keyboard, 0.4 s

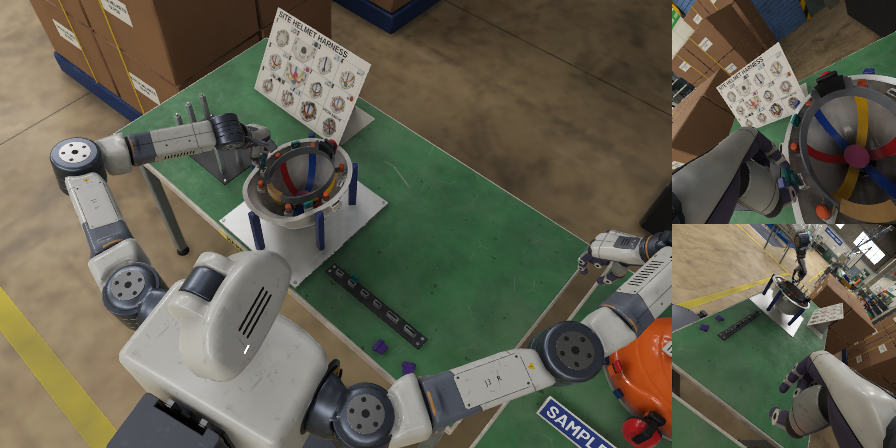R 538 1020 567, 0 100 0, -79 0 62, 11, tips 15 28 125, 16 65 125, 6 44 74, -10 41 66, -22 39 59. L -199 1127 980, 0 100 -1, -36 -1 -93, 10, tips 16 -28 124, 16 -62 126, 6 -45 63, -10 -43 56, -22 -42 51. Base. Camera 2113, 0 83 56, 100 0 0

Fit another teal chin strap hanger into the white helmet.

L> f1 x10
